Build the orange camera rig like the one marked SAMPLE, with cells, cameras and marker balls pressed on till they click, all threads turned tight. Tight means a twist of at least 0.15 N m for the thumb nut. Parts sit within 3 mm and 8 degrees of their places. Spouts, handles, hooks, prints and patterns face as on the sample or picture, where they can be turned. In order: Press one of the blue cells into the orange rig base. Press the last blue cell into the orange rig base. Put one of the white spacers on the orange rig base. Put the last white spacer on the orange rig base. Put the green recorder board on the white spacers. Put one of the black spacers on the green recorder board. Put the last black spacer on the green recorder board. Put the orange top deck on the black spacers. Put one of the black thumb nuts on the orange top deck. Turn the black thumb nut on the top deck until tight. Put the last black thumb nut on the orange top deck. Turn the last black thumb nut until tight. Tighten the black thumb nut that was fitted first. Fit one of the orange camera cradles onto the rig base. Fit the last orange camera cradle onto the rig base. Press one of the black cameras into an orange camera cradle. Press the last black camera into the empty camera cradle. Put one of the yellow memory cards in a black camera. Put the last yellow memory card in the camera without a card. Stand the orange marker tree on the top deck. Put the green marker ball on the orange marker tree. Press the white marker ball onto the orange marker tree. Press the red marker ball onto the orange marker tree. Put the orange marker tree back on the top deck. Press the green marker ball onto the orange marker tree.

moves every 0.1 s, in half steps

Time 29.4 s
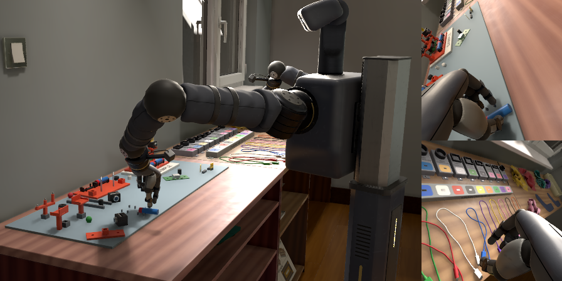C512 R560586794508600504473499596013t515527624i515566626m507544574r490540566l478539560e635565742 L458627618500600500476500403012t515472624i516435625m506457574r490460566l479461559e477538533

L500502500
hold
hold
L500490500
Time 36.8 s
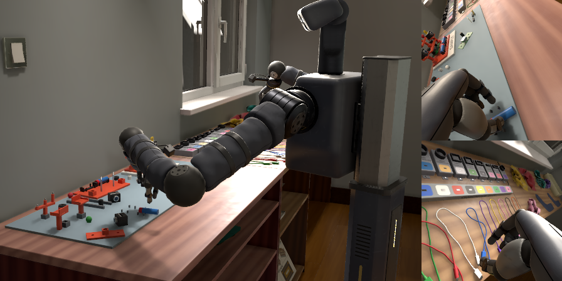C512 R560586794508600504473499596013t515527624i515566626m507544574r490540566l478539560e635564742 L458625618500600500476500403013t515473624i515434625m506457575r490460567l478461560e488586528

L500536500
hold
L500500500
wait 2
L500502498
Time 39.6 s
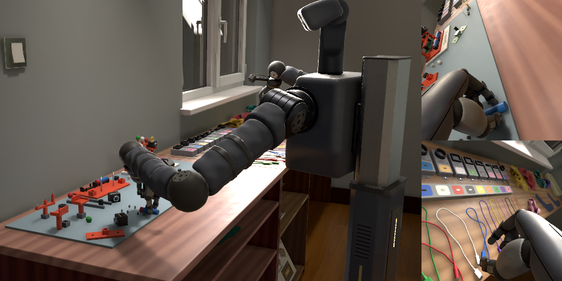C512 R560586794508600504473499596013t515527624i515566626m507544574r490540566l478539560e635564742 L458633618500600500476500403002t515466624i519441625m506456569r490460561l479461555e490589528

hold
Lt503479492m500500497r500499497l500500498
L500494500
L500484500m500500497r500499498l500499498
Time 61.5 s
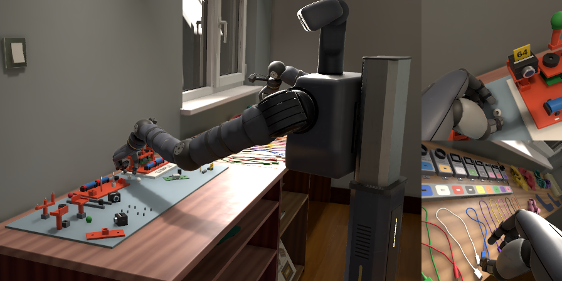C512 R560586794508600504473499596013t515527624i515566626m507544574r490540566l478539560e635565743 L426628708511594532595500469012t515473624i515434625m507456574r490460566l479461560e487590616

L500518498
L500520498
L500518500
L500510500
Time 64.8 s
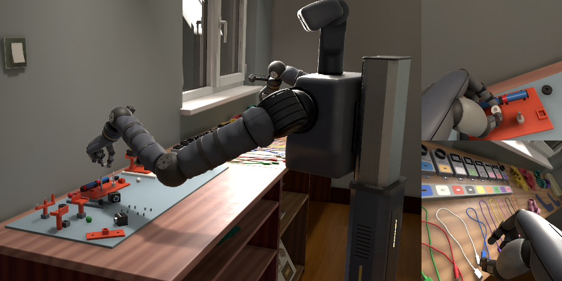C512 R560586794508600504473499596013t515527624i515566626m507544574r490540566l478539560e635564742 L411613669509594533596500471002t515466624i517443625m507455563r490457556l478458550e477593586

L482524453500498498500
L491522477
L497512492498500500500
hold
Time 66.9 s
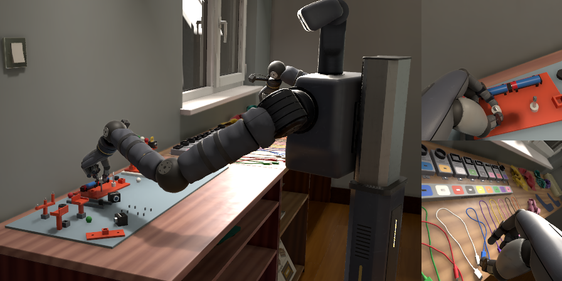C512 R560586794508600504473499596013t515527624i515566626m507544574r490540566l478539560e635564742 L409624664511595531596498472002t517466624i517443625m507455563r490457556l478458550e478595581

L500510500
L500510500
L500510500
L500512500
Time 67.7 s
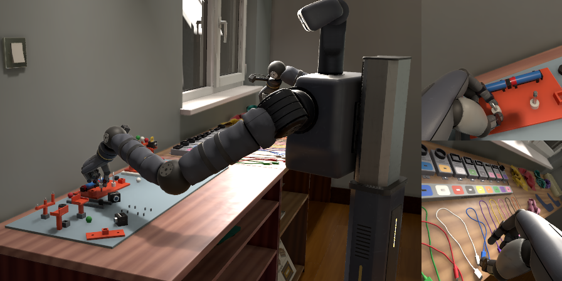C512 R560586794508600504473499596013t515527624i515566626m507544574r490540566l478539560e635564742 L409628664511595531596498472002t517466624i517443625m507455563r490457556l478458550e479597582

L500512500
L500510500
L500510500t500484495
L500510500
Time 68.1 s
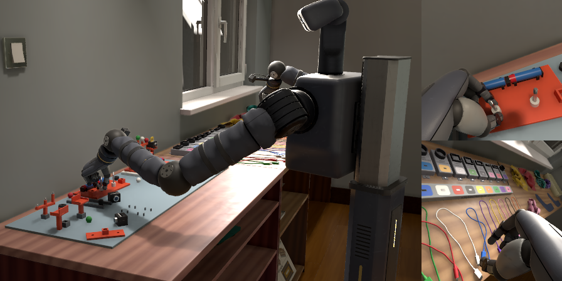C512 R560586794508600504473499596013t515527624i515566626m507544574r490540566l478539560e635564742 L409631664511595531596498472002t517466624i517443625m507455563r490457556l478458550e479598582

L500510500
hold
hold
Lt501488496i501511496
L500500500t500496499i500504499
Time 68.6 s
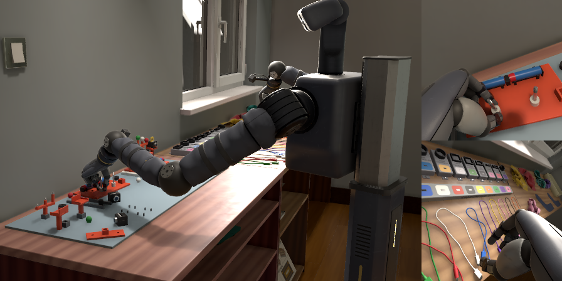C512 R560586794508600504473499596013t515527624i515566626m507544574r490540566l478539560e635564742 L409631664511595531596498472002t516466624i517443625m507455563r490457556l478458550e479598582

Lt500501500i500499500
Lt500502500i500498500
Lt500503500i500497500
L500498500t500503500i500497500
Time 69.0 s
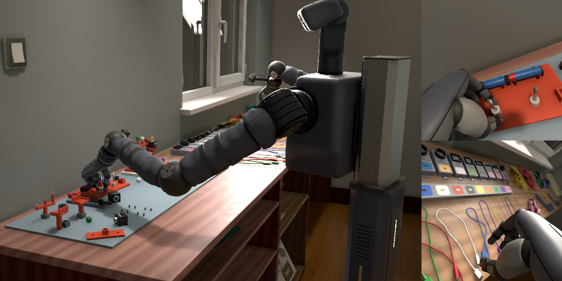C512 R560586794508600504473499596013t515527624i515566626m507544574r490540566l478539560e635564742 L409631664511595531596498472007t516469624i517440625m507455563r490457556l478458550e479598582

L500490500
L500476500i500498500m500500501
L498458500i499498500m500501505r500501502l500501501
L500442500t499500500i499498500m500502507r500502506l501502505
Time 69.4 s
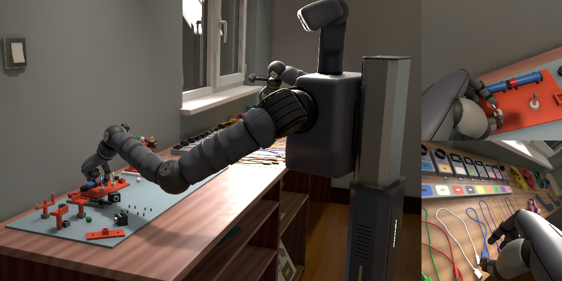C512 R560586794508600504473499596013t515527624i515566626m507544574r490540566l478539560e635564742 L409627664511595531596498472009t516471624i516437625m507455564r490457556l478458551e479597582

L505432505500502500500m500503505r500502505l500502504
L513432510498506502500i499499500m500502504r500503505l501501506
L529448526494514503500m500501503r500501505l500501504
L549470543490520503500l501500504
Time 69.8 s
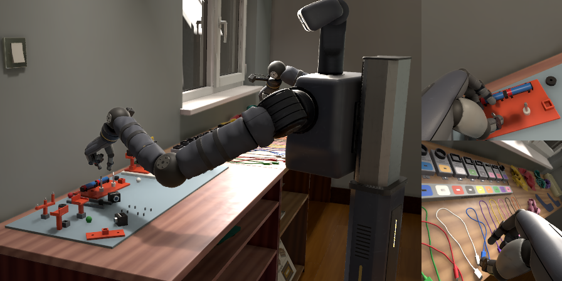C512 R560586794508600504473499596013t515527624i515566626m507544574r490540566l478539560e635564742 L414613668511596527594499465009t515471624i515435625m507458571r490461564l479461558e476592583

L570496564487530504500m499500502r500499503l500500502
L585510576485536508500m499499502e505500537
L594520581485540510500l500500501e509502541
L596522583484540512500
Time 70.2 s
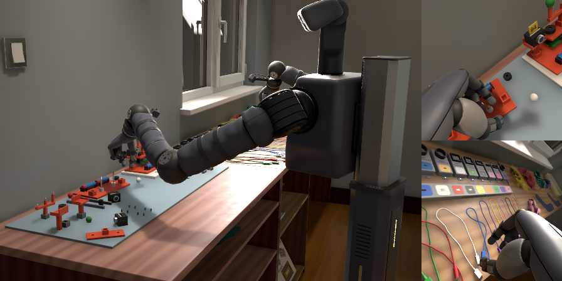C512 R560586794508600504473499596013t515527624i515566626m507544574r490540566l478539560e635565743 L432615683510599513582499442009t515471624i515435625m506458573r490460566l478461559e477592591

L596524583484540512500m500499501
L598524583486542514500m500499501
L598524583488542515500m500499501
L598524581488540515500
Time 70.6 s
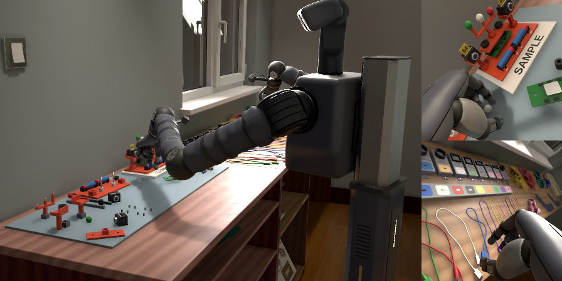C512 R560586794508600504473499596013t515527624i515566626m507544574r490540566l478539560e635564743 L450620699503600502563500423010t515471624i515435625m506457574r490460566l479461560e482593603

L591524576490538515500
L582524569492534515500
L564526553496526512500
L546524534497518508500
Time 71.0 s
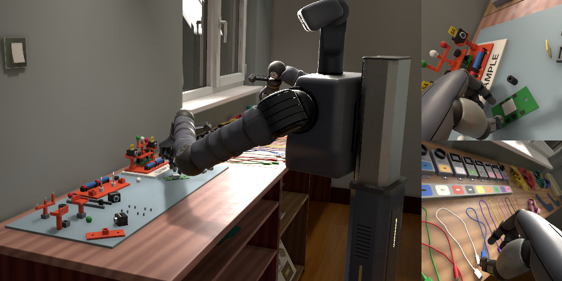C512 R560586794508600504473499596013t515527624i515566626m507544574r490540566l478539560e635564743 L468626714492600496541500409010t515471624i515435625m506457574r490460566l479461560e488593614

L522516517499510504500
L507504505
hold
hold
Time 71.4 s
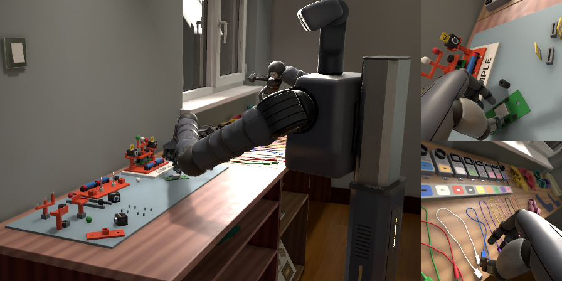C512 R560586794508600504473499596013t515527624i515566626m507544574r490540566l478539560e635564743 L470627715490599496538500408010t515471624i515435625m506457574r490460566l479461560e490594616

L498502500t500505500i500496500
L500506500t500506500i500494500
Li500495500
L500502500
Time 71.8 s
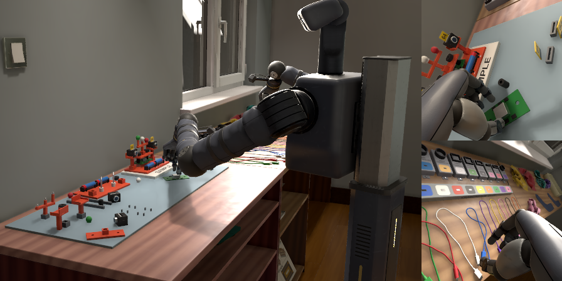C512 R560586794508600504473499596013t515527624i515566626m507544574r490540566l478539560e635564743 L470628715490599496539500408018t515476624i515430625m506457574r490460566l479461560e490594616

L500508500
L500516500e498500498
L500520500
L498518500
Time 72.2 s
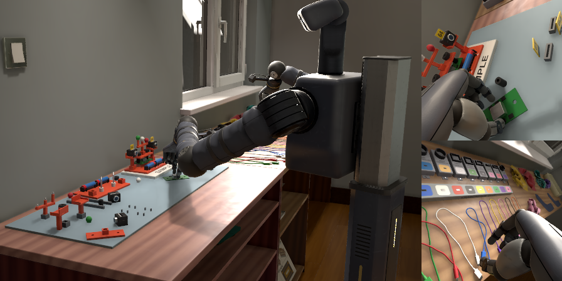C512 R560586794508600504473499596013t515527624i515566626m507544574r490540566l478539560e635564742 L469631715490599496539500408018t515476624i515430625m506457574r490460566l479461560e490594615

hold
L500504498
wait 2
Lt500496500i500504500
Lt500495500i500505500
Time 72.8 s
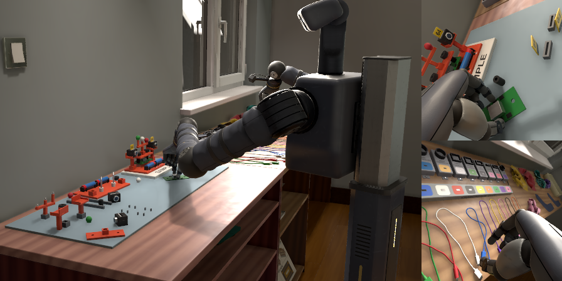C512 R560586794508600504473499596013t515527624i515566626m507544574r490540566l478539560e635564742 L469632715490599496539500408018t515476624i515430625m506457574r490460566l479461560e490595615

Lt500495500i500505500
Lt500496500i500505500
Lt500501500i500505500
Lt500496499i500505499
Lt501493498i501507497m500500498r500500498l500500498
Lm500500497r500500497
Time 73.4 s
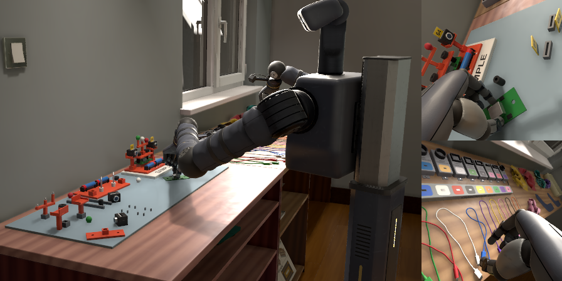C512 R560586794508600504473499596013t515527624i515566626m507544574r490540566l478539560e635564743 L469632715490599496539500408012t515473624i515435626m506457574r490460566l479461559e490595615

Li501506498l500500497
Lm500500497r500499498
hold
L500500500
L500490500
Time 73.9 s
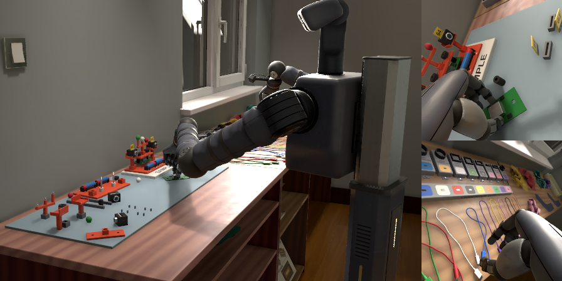C512 R560586794508600504473499596013t515527624i515566626m507544574r490540566l478539560e635564743 L469632715490599496539500408012t515472624i515435625m506456570r490459562l478461557e490595615

L496478498500498500500
L485462490500494500500t500494499i500506499r500500499l501499499
L472450480500490500500t500493498i501507498m500500499
L452442464500482500500t500492498i501508498r499500498l500499499
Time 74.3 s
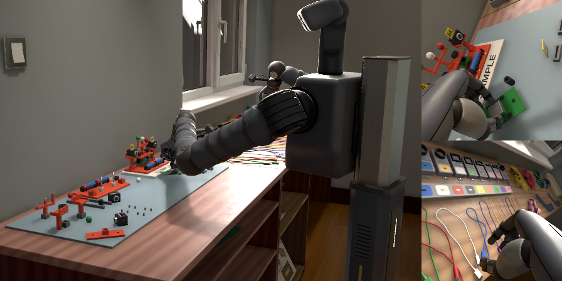C512 R560586794508600504473499596013t515527624i515566626m507544574r490540566l478539560e635564743 L467625713491599496542500409009t515470624i515437625m506457569r490459562l479460556e488593614

L432444449498474498500t501490498i502510498m500499498l500500499
L415448437498470498500t501489497i502510497l500500498
L406454431498466500500t501488497i502512497m500499498r500499498
L403464427498464500500t501486496i501514495
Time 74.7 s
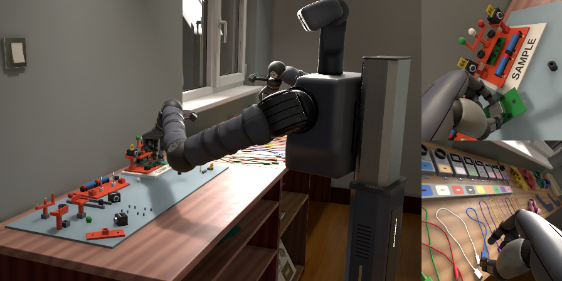C512 R560586794508600504473499596013t515527624i515566626m507544574r490540566l478539560e635564743 L450614701493600493561499420008t515470624i516437625m506456567r490459560l478460554e482588608

L403474427498462498500e472478464
L401490425500462498500t502484495i502515495m500500498r500499498l500499499e474480464
L401500425500464500500t502482495i503516495
L405510427498466500500t502481494i503517494m500500498l500499498
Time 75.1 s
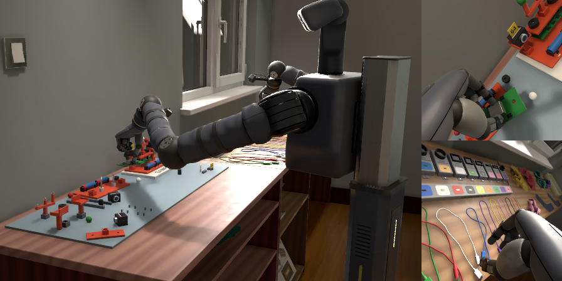C512 R560586794508600504473499596013t515527624i515566626m507544574r490540566l478539560e635564742 L429611685496600492580498440008t515470624i516438625m506455565r490457558l478459553e476585601

L414514436498468500500
L434518451500474500500i503519493m500500498r500500499
L454518466500482500500
L476512481
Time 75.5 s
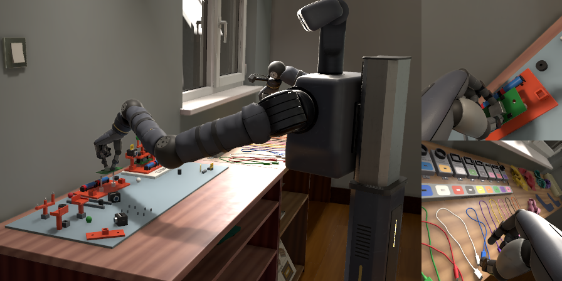C512 R560586794508600504473499596013t515527624i515566626m507544574r490540566l478539560e635564742 L414615674499600491590497456008t515469624i516438625m506455563r490457557l478458551e475583598

L493504493
hold
L502500500500498500500
hold
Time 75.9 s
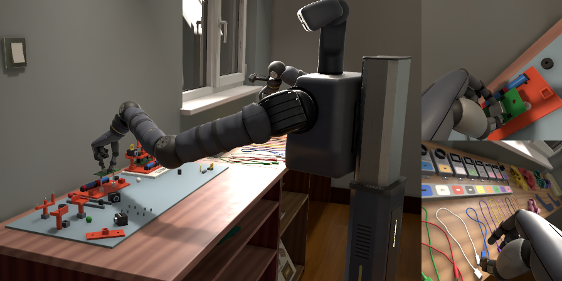C512 R560586794508600504473499596013t515527624i515566626m507544574r490540566l478539560e635564742 L413615673499600490591497458008t515469624i516438625m506455563r490458557l478458551e475583598

hold
hold
L502502500501500504500
L502504500505498507500
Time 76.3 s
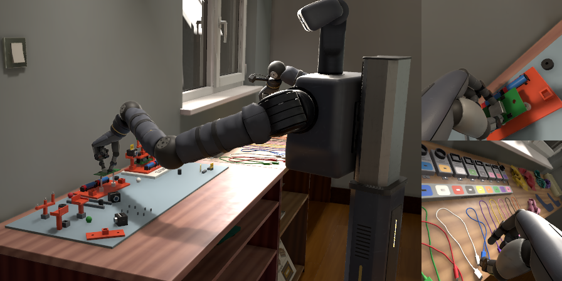C512 R560586794508600504473499596013t515527624i515566626m507544574r490540566l478539560e635564742 L413616673497600491591499458008t515469624i516438625m506455563r490458557l478458551e475584598

L500508498
L500508498
L500510500
L500510500
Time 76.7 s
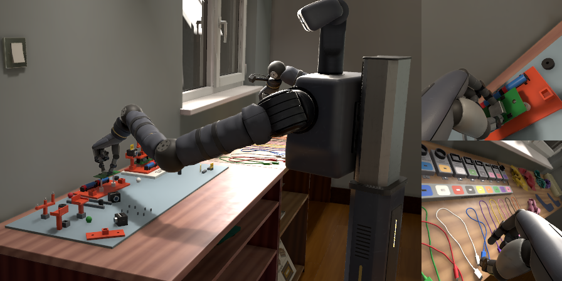C512 R560586794508600504473499596013t515527624i515566626m507544574r490540566l478539560e635564742 L413617673496600493591501459008t515469624i516438625m506455563r490458557l478458551e475586596

L502510500
L502510500
L500510500
L500510500
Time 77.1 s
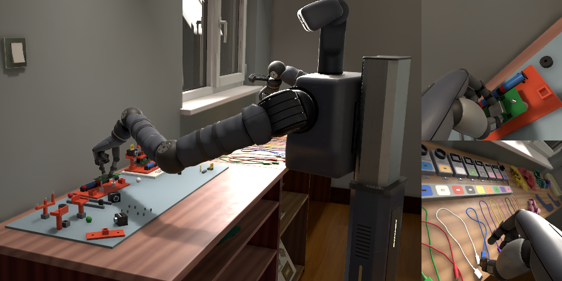C512 R560586794508600504473499596013t515527624i515566626m507544574r490540566l478539560e635564742 L413620673496600493591501459008t515469624i516438625m506455563r490458557l478458551e476587596

L500510500
L500510500
L500510500t503481494r500499499l500500499
L500510500
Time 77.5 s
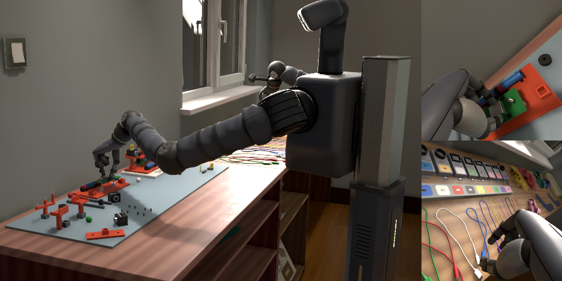C512 R560586794508600504473499596013t515527624i515566626m507544574r490540566l478539560e635564742 L413622673496600493591501459008t515469624i516438625m506455563r490457557l478458551e476587596

L500510500
L500512500
L500512500
L500510498
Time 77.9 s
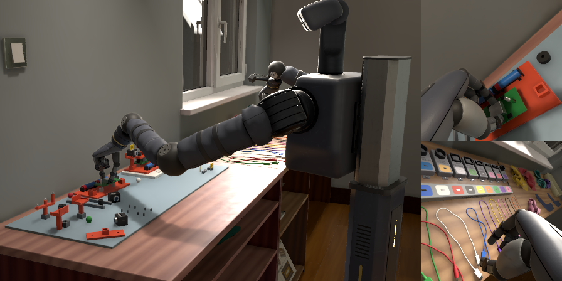C512 R560586794508600504473499596013t515527624i515566626m507544574r490540566l478539560e635564742 L413625673496600493591501459008t515469624i516438625m506455563r490457556l478458551e477588596

L500510500
L500510500
L500510500
L500508500
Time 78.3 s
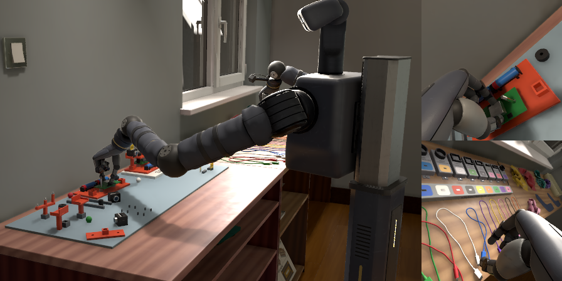C512 R560586794508600504473499596013t515527624i515566626m507544574r490540566l478539560e635564742 L413626673496600493591501459008t516469624i516438625m506455563r490457556l478458551e477589596

L500506500
hold
hold
hold
hold
hold
hold
hold
hold
hold
hold
hold
hold
hold
hold
hold
Lt504481494
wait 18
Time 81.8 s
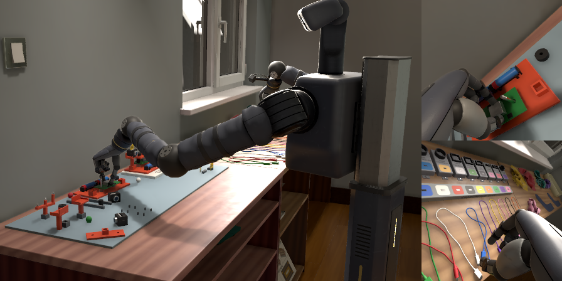C512 R560586794508600504473499596013t515527624i515566626m507544574r490540566l478539560e635564742 L413627673496600493591501459008t516469624i516438625m506455563r490457556l478458551e477589596

L500500500t503488497i501511497
L500498500t500498500i500502500
Lt500501500i500499500
Lt500502500i500498500
Lt500503500i500497500
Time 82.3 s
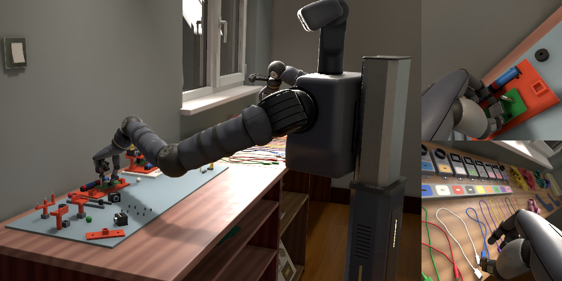C512 R560586794508600504473499596013t515527624i515566626m507544574r490540566l478539560e635564742 L413627673496600493591501459011t516471625i516436626m506455563r490457556l478458551e477589596

L500498500
L500488500m500500501
L500476500t500501500i500498500m500501505r500500503l500501501
L502458502t500501500m500500506r500502506l501502505
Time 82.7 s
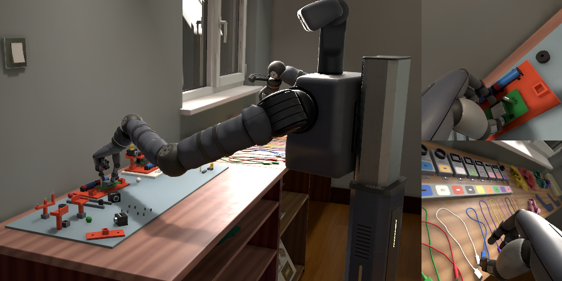C512 R560586794508600504473499596013t515527624i515566626m507544574r490540566l478539560e635564742 L413624673496600493591501459014t515474625i516433626m506456564r490457556l478459551e477588596

L509444509i499499500m500500506r500504506l501501504
L527444526502504500500i499499500m500500506r500502505l501501506e493478511
L547452544502506500500m500501505r500500503
L568468563502508498500r500499503l500501504
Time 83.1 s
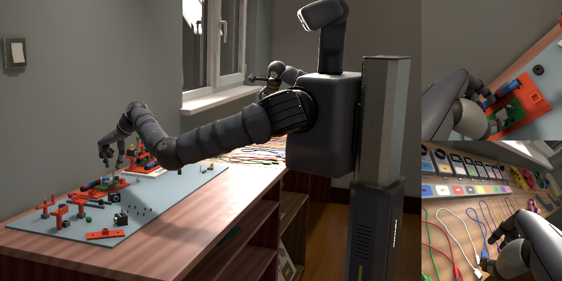C512 R560586794508600504473499596013t515527624i515566626m507544574r490540566l478539560e635564742 L419613678496600494590501457015t515474624i515432626m507457572r490459563l479461557e476585599

L586480582502510498500m500500502r500500502l500500502
L593490589502512498500
L595496591502512496500r500501501
L593508589502512496500
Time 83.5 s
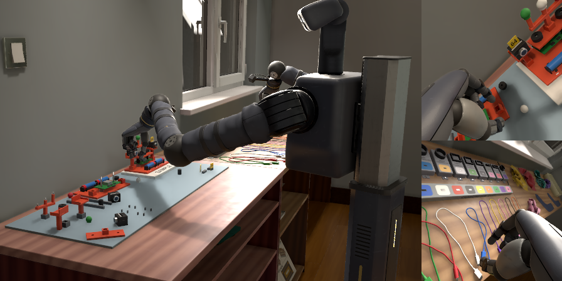C512 R560586794508600504473499596013t515527624i515566626m507544574r490540566l478539560e635564742 L438610696497600496586501450015t515474624i515431626m507457574r490460565l478461559e481585611

L594520587504510499500e535502559
L592534587504510499500
L590540586502512496500
L586544582502512496500e543494554
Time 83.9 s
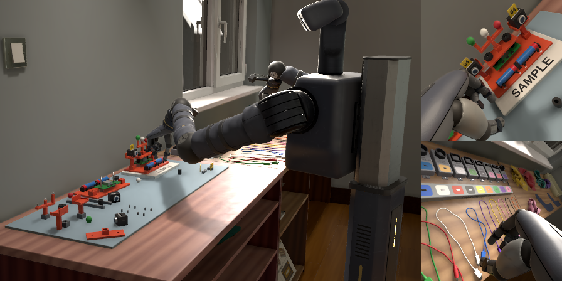C512 R560586794508600504473499596013t515527624i515566626m507544574r490540566l478539560e635564743 L457617715499600498582500443015t515474624i515431626m507457574r490460566l478461559e490586623

L579544575504510499500e527476544
L559540556504506499500e518474535
L539534537502504498500e513476526
L520520519e506486513
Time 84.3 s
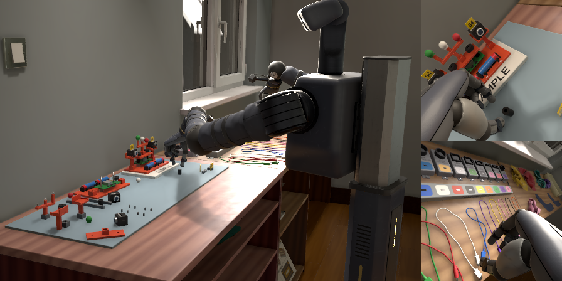C512 R560586794508600504473499596013t515527624i515566626m507544574r490540566l478539560e635564742 L471625728500600500579500439015t515474624i515431626m507457574r490460566l478461559e495581631

hold
hold
hold
L500502500
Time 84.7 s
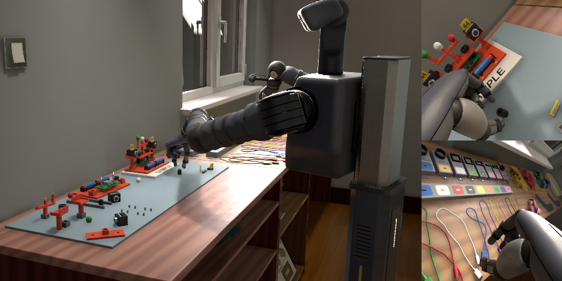C512 R560586794508600504473499596013t515527624i515566626m507544574r490540566l478539560e635564743 L472626729500600500579500438015t515474624i515431626m507457574r490460566l478461559e495580632

L500506500e498496500
L500512500e496494499
L498518498e496496498
L500520498e498500500
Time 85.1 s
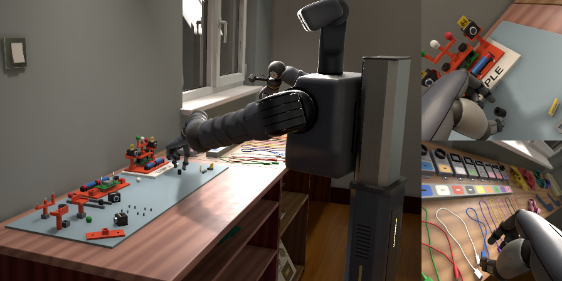C512 R560586794508600504473499596013t515527624i515566626m507544574r490540566l478539560e635564742 L472629729500600500579500438015t515474624i515431626m507457574r490460566l478461559e495579632

L500518498e498498500
L500510500
hold
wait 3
Lt500495500i500506500
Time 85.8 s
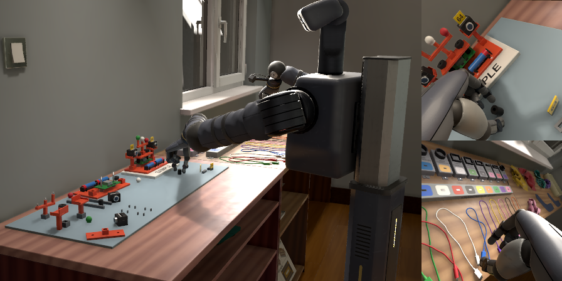C512 R560586794508600504473499596013t515527624i515566626m507544574r490540566l478539560e635564742 L472631729500600500579500438015t515474624i515431626m507457574r490460566l478461559e495579632

hold
Lt499495500i500506500
Lt499495500i500506500
Lt500496500i501506500
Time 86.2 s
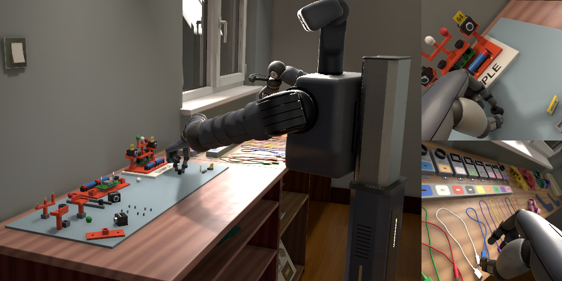C512 R560586794508600504473499596013t515527624i515566626m507544574r490540566l478539560e635564742 L472631729500600500579500438007t515469625i515437626m507457574r490460566l478461559e495579632

Lt500495500i501506500
Lt501497499i501504499
Lt501491497i501510496m500500498r500499498l501500499
Lt502485494i503516493m500500497r500500497l501500497
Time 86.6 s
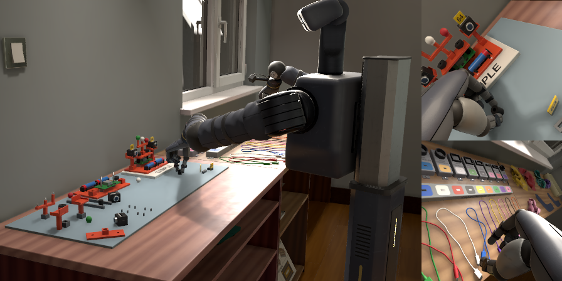C512 R560586794508600504473499596013t515527624i515566626m507544574r490540566l478539560e635564742 L472631729500600500579500438004t515467625i516441626m507457574r490460566l478461559e495579632

Lt502482494i503517494m500500497
Lm500500497r500500497
Lm500500497r500500497l500500498
Li502516493m500500497l500500498
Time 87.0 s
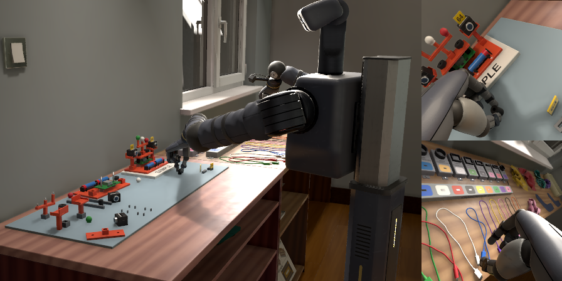C512 R560586794508600504473499596013t515527624i515566626m507544574r490540566l478539560e635564742 L472631729500600500579500438001t514466624i517442626m507456570r490460562l479461556e495579632

Lt504484494m500500497r500500497l501499498
Lm500500497l501499498
L497496496
L487490488t505483495m500500497r500499498l500500498e481486489
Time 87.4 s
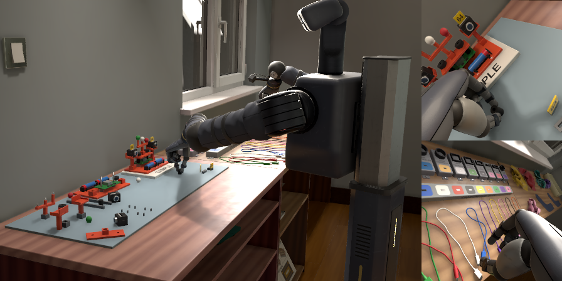C512 R560586794508600504473499596013t515527624i515566626m507544574r490540566l478539560e635564742 L471631728500600500579500438001t514466624i517443625m507456566r490460559l479460553e495579632

L469480474e465480473
L447472455e451486455
L428470434i501515494m500499498r499499498l500499499e442492434
L412468420500498500500e439492424
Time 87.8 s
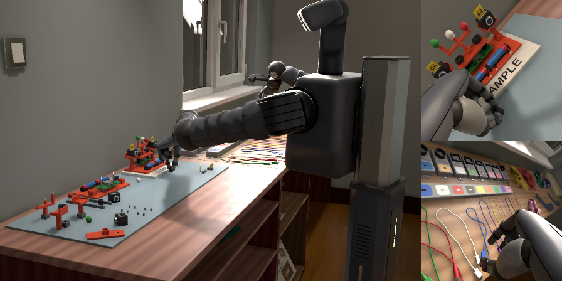C512 R560586794508600504473499596013t515527624i515566626m507544574r490540566l478539560e635565742 L461626719500600500579500438002t515466624i517443625m507456564r490459557l479460552e485576623

L402468415e446492420
L402470413500498498500t504483494r500498499l500499499e456498422
L400468412e461494424
L403470411500498500500e465488429
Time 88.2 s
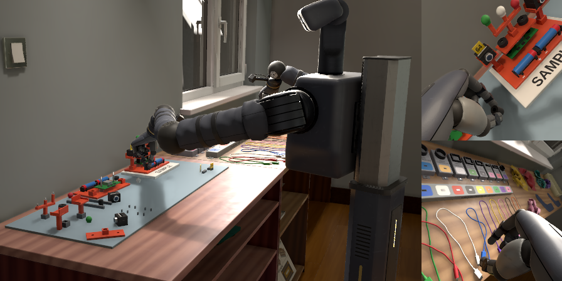C512 R560586794508600504473499596013t515527624i515566626m507544574r490540566l478539560e635564742 L440619701500600500580500440002t516466624i516443625m507455563r490457556l478458551e475575606

L404470415e470482436
L410474420498498500500
L422484431
L444496448
